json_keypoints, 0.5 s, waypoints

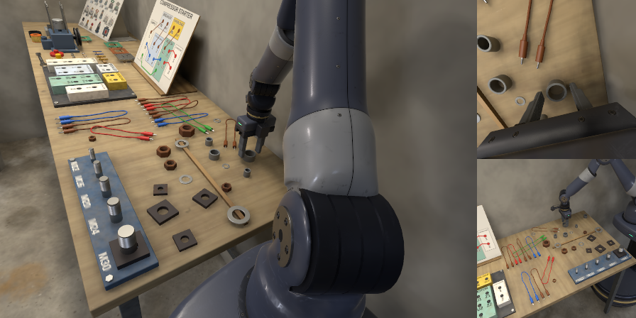R 449 -286 30, 1 0 -100, -15 -99 0, 54. Base. Camera 14 225 483, 55 -59 -59, -65 -75 15
{"arm": {"points": [447.8, -286.1, 149.8, 453.9, -250.1, 29.8, 443.1, -322.9, 29.9]}, "base": [0.0, 0.0, 0.000]}

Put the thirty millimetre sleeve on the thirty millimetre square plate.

{"arm": {"points": [448.0, -285.8, 136.5, 454.2, -249.9, 16.4, 443.5, -322.7, 16.6]}}
